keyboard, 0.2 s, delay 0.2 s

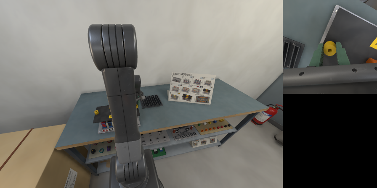R -40 527 522, 0 100 0, -76 0 -65, 26. Base. Head -11 38. Camera 684, 0 62 79, 100 0 0

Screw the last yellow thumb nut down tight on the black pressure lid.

> e1 z15
